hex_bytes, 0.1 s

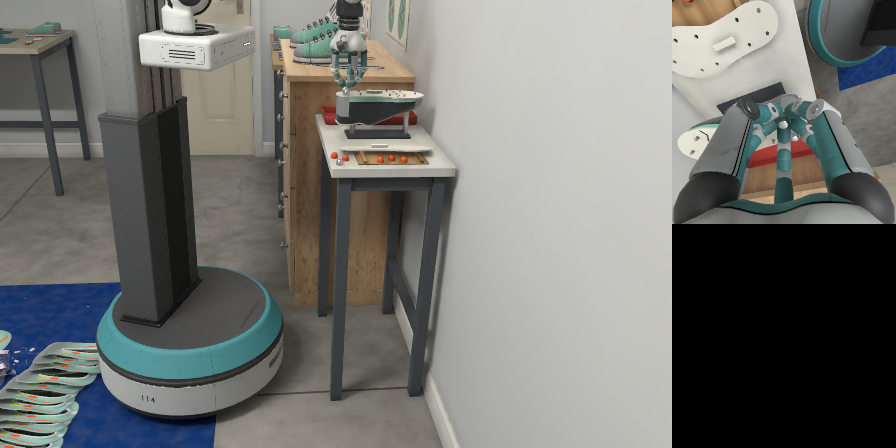R 45 382 1767, 0 100 0, -37 0 93, 13, tips 0 -16 146, 14 -5 146, 9 11 146, -8 11 146, -14 -5 145. Camera 1379, 1 43 90, 100 -3 0

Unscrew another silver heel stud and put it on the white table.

85B7828048017FDA61FFF800800800800800800800800800800800800800800800
